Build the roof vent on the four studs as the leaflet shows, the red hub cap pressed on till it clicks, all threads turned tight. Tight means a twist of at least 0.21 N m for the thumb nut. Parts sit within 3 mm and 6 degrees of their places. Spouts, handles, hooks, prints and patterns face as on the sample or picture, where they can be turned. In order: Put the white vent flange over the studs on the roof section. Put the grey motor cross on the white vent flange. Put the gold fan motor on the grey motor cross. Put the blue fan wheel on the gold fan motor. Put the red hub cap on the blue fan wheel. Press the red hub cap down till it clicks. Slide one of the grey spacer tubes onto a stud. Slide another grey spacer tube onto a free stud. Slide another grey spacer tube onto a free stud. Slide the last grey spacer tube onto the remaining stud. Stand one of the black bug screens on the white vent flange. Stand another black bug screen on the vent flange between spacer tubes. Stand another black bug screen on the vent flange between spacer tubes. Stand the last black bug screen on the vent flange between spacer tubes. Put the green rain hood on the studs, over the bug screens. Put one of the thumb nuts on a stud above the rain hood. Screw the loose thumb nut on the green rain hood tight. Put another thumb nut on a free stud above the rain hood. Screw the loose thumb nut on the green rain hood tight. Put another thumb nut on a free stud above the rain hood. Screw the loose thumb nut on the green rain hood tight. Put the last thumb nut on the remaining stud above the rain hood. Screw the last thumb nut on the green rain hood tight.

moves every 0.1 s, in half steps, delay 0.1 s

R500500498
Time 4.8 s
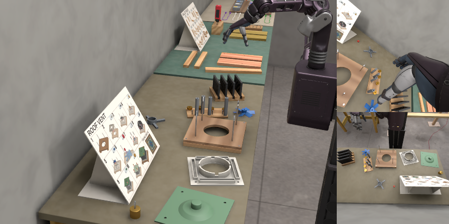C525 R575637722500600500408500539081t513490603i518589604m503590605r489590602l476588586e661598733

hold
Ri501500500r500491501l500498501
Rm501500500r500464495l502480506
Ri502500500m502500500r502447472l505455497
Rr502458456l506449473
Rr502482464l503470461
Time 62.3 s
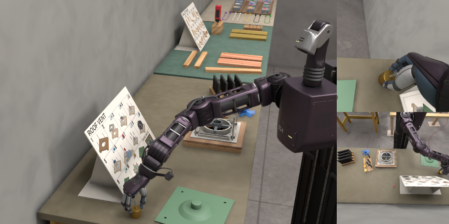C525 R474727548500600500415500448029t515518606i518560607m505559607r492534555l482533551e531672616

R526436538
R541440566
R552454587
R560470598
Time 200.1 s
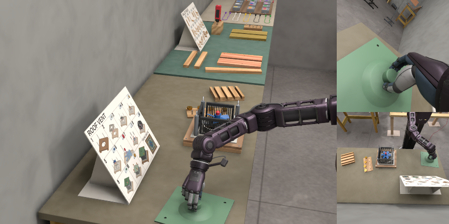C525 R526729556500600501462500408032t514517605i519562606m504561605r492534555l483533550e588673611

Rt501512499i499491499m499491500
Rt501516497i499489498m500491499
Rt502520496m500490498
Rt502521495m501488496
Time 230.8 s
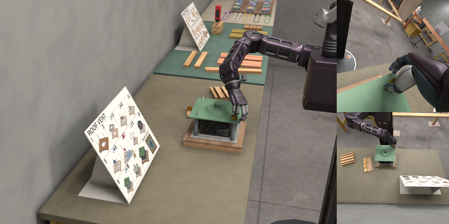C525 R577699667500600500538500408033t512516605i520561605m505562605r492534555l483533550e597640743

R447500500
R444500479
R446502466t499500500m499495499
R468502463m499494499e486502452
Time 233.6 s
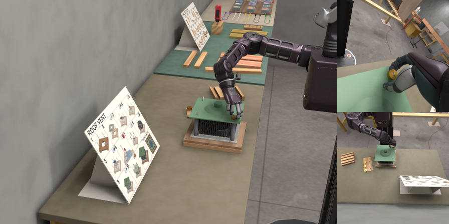C525 R570699668500600500539500408035t513517605i521565606m506566606r492534555l483533550e596643740

R497500466m500499500
R533498481
R554498497e510478527
R559498517
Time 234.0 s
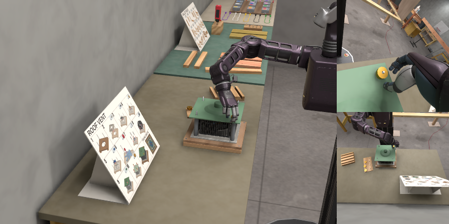C525 R567699662500600500539500408032t513517605i520561605m505561605r492534555l483533550e594644735

R553500530
R534500535t507506500
R505498532
R470500517t501501500
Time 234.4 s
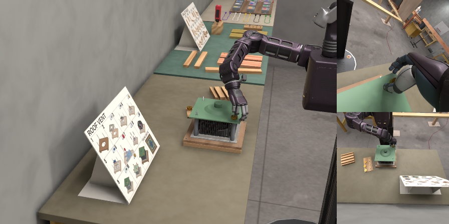C525 R577699667500600500538500408033t512516605i520561605m505561605r492534555l483533550e597640743

R449500500t499500500
R444500479e485512458
R446500468m499495499e481510444
R468502463m499495499e487506454
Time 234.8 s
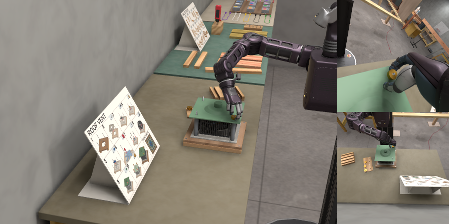C525 R570699668501600500539500408036t513517605i521564606m506566606r492534555l483533550e596643740

R497502466m500499500e494500473
R531498479e502488502
R554498497e508484525
R559498517e515482544
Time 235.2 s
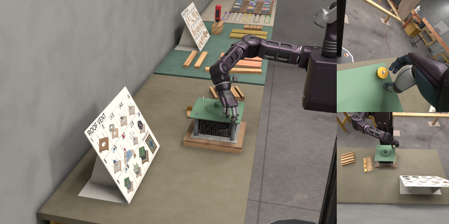C525 R567699662500600501539500408032t513517605i520561605m505561605r492534555l483533550e594643734

R553500530e518484548
R534500535t508506500
R505498532
R470500517t501501500
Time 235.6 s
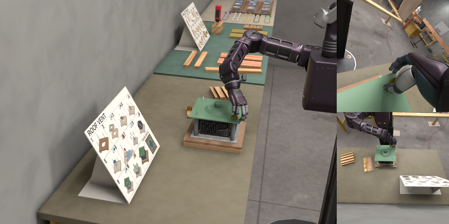C525 R577699667500600500538500408033t512516605i520561605m505562605r492534555l483533550e597640743

R454500501
R469502483t499500500
R490500473m499495499
R501500480m499494499
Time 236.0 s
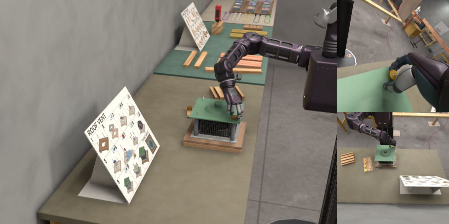C525 R571699668500600500539500408035t513517605i520562605m506566606r492534555l483533550e596643741

R502500489
Rm500500499
Rm500501500
hold
hold
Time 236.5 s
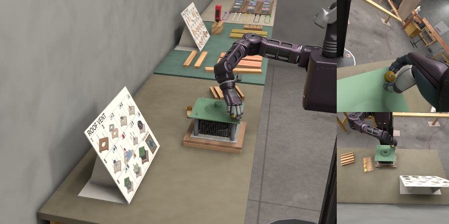C525 R571699666500600500538500408032t513517604i520561605m505562605r492534555l483533550e596643739

R502500498t500505500i500495500m500495500
R502502498498500500500
Rt500505500i500495500m500495500
Rt500499500i500494500m500495500
Rt500499500m500495500
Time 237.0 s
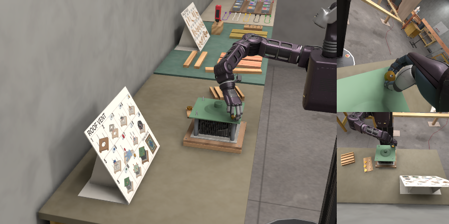C525 R571699666500600499538499408023t513521605i520557606m505556605r492534555l483533550e596643740

Rt500501500i500498500m500499500
Rt501514497i499495498m500496498r500500499l500500499
Rt502524492i499490496m500492496r500500497l500500498
Rt503530489i498486495m499488495l500500498e499524506
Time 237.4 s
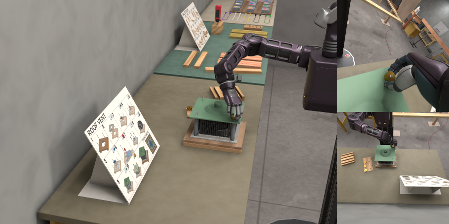C525 R571699666500600499538499408021t512521604i520555606m505554605r492534555l482533549e595643740

Rt503527489m499488494l500500498e497550509
Rt504528489i497485494m499488494r500500498l501500498e497562507
Ri498485495m500488495r500500498
R504498497500516500500r500500498l500500498
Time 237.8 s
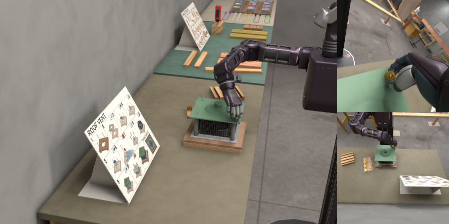C525 R571700666500600499539499408019t512523604i520555605m504553605r492533552l483533547e595651741

R504498497500540500500
R504500497500556500500i497485495r500500498l500500498e512512537
R504500497500560500500
R502500498500562500500
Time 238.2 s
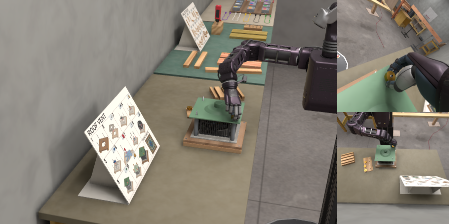C525 R571700666500600500513500401018t509523604i521553605m505554605r492533550l482533544e597652745

R502500498500562500500t508527489i497486495r500501499l500501499
R502500498500562500500t508520494i498490497m499491497r500501499
R502500498500562500500
R502500498500562500500t509521493m500491496r500501499l500501499
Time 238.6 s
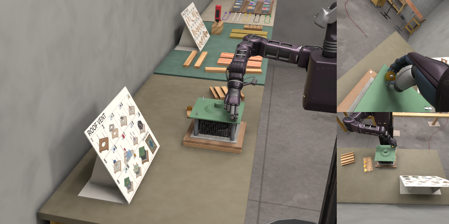C525 R571700666499600500471500404019t509523604i520554605m505554605r492534548l482534543e599647750

R502500498500562498500t509524492i498488496m500489495
R502500498500562498500t509527490i497486495m500488494
R503500495500562500500t510528489i497485495m499487494r499501499
R503498495500564500500
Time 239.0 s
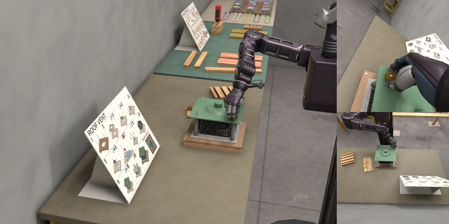C525 R571700666500600500435500424018t509523604i521554605m506554605r492535547l482535543e599642749

R501498496500564500500t511528489e487498468
R501500496500564500500t512528489r500501500e487482459
R502500498502564500500e488470449
R502500498502564500500t515528488m499486494e491458441
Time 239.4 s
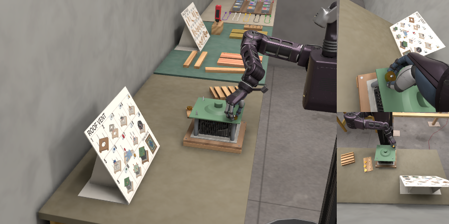C525 R571700666499600499410499456018t507523604i521553605m505554605r491536547l482535543e597641744

R502500498502564500500e494448434
R502498498500548500500t517528488i496486494e497458446
R502500498500500500500e500500500
hold
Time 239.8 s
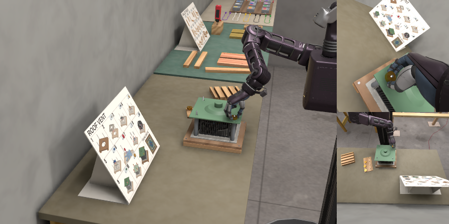C525 R571700666499600500401499489018t506523604i520553605m504555605r491536547l482535543e596633733

Rt519529488
hold
hold
Rt515528488m500487494
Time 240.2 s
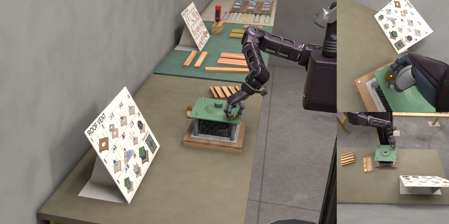C525 R571700666499600500402499480018t508523604i520554605m504554605r491536547l482535543e596634735

Rt509514497i499493498m500494498
Rt500499500i500501500m500501500
Rt500498500i500502500m500502500
Rt501496500i500504500m500504500
Rt503490500i500511500m500511500r500499502l500499502
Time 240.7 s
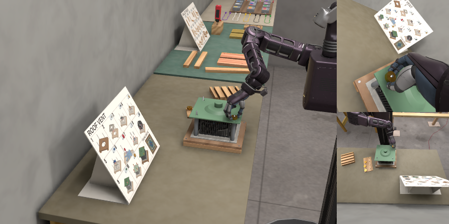C525 R571700666499600500402499481023t507521604i520556605m504556605r491536547l482535543e596635735

Rt505490500m501510500r500498503
Rt504495500i500506500m501505500r500498505l501499505
Ri500501500r500500504l500500503
Rr500500502l500500502
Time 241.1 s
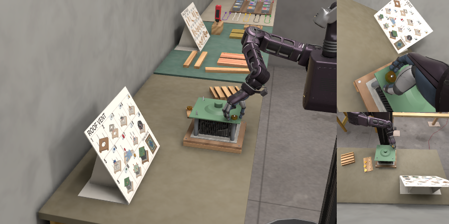C525 R571700666499600500402499481041t512512604i520566606m505566605r492534551l482534546e596635735

Rt501501501r500500502l500500501
R502492498l500500501
R502480498t500501500r500500502l500500501e506476499
R499458506500498500500l500500501e515458508
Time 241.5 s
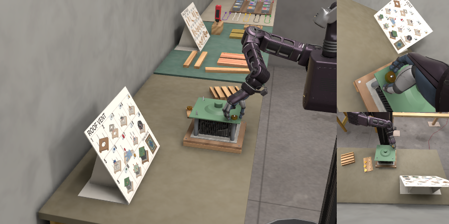C525 R571699666499600500402499481040t512513605i520565606m505565605r492534554l482534548e596634735

R497436517500494500500r500500501
R489430544500488500500l501500501
R479440574500480500500
R471464598500476500500
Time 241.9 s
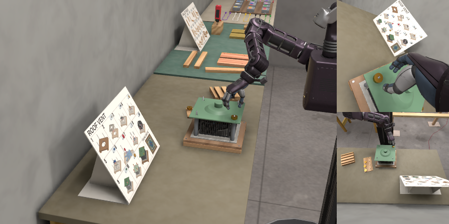C525 R569687671499600500403499475039t512514604i520565606m505565605r492534555l482534549e600626740

R469486608500472500500l500499501
R469504610502470500500e556520600
R469514608502470500500
R468520606502470500500
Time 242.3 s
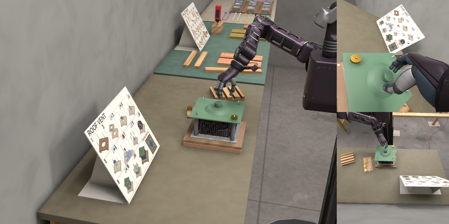C525 R563685693500600500410500457039t512514604i520565606m505565605r492534555l482533550e610628761

R468526606500472500500
R467530609500472500500
R468534606500470500500
R470536602502470502500
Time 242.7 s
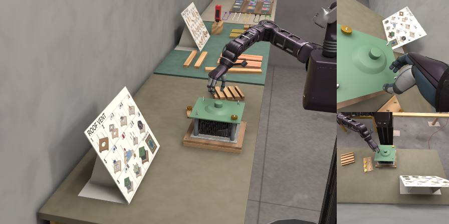C525 R557690714500600499419500441039t512514604i520565606m505565605r492534555l482533550e620636775

R470538602502470502500
R471542600502472502500
R471548600502472502500
R473556595502474502500e491548497
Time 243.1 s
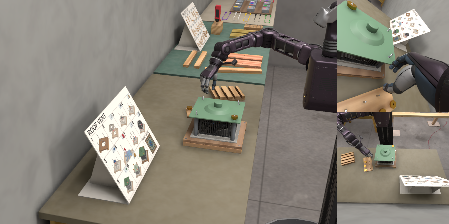C525 R550698735500600499432500427039t512514604i520565606m505565605r492534555l482533550e624647780

R474562589502474500500e482546487
R476574579502476500500e472552478
R478588568502480502500e471558472
R485592547502486502500
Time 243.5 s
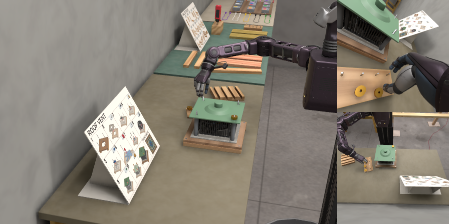C525 R545712752501600499445500416039t512514604i520565606m505565605r492534555l482533550e621657778

R492590526
R499576508
R500556502
R502528500
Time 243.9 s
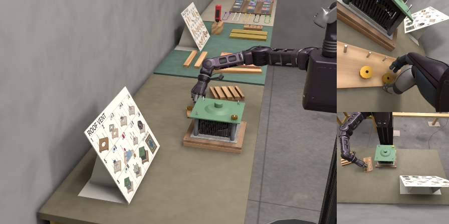C525 R544729757500600500449500414039t512514604i520565606m505565605r492534555l482533550e617668773

R502510498
hold
hold
Rt501507500i498493500m498492500
Rt502512500m498493500
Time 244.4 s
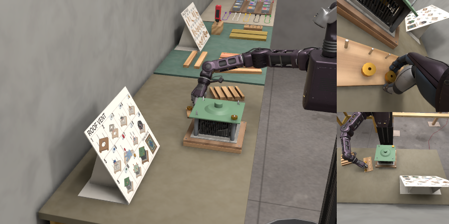C525 R544731758500600500449500414039t512514604i520565606m505565605r492534555l482533550e616670772

Ri498493500m499493500
Rt501506500i499493500m500494500
Rt500504500i500493500
Rt500506499i500492499m500493499
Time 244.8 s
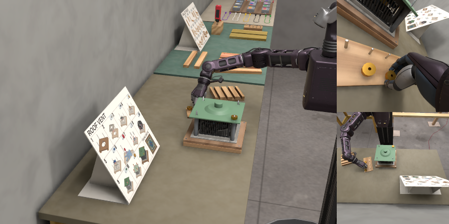C525 R544731758500600500449500414023t514523605i518558606m503557606r492534555l482533550e616670772

R502500498t500510498i500491498m500491497
Rt501513497m501490497
Rt501515496m501490496
Rt500517496
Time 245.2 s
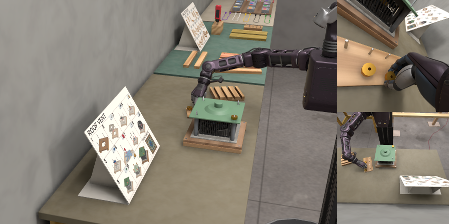C525 R544731758500600500449500414020t514521605i518555606m503554606r492534555l482533550e616670772

hold
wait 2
R502488498
R502472498
R501442496500498500500
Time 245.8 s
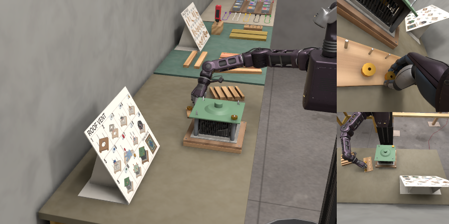C525 R544731758500600500449500414020t514522605i518555606m504554606r492534555l482533550e616670772

R507418491500496500500e507452519
R520408471500486500500
R536414448500474500500
R550428429500466500500
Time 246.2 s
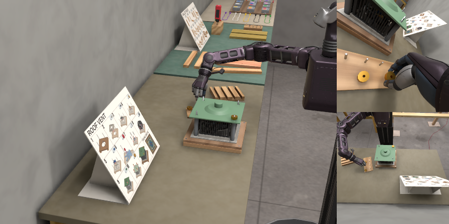C525 R545717756500600500452500412020t514522606i518555606m504554606r492534555l482533550e618662776

R556440422500462500500
R558450418500460500500e512474510
R559454416500458498500e505474505
R558456416500458498500e495476497
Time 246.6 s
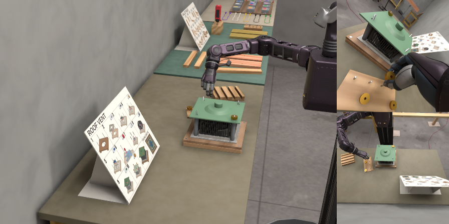C525 R555705742500600501475501403020t514522606i518555606m504554606r492534555l482533550e622655779

R559456414498458498500e491480493
R558456416498460500500
R559454416500458500500
R558454418500460500500e481462481
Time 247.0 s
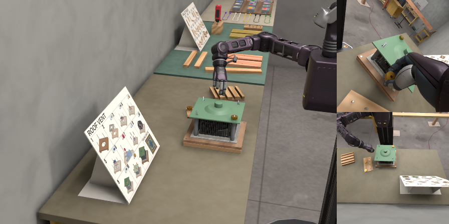C525 R566696726500600500503500400020t514522606i518555606m504554606r492534555l482533550e621651778

R556460418500460498500e476460475
R553474423500462498500e476474475
R548490432500466498500e476492477
R532508457500480500500
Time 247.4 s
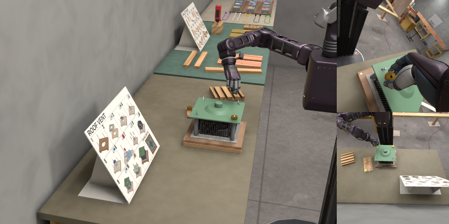C525 R577689710500600501530501405020t514522606i518555606m504554606r492534555l482533550e617645774

R515520477498490500500
R505518493
hold
hold
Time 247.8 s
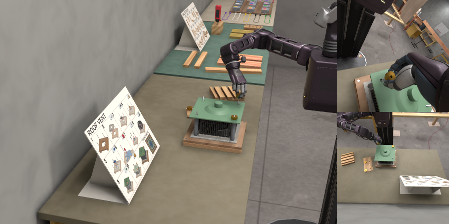C525 R581691705500600500539500408020t514522606i518555606m504554606r492534555l482533550e615646772

hold
R499502496
R499506496502500500500
R499510496
R502512498504500499500
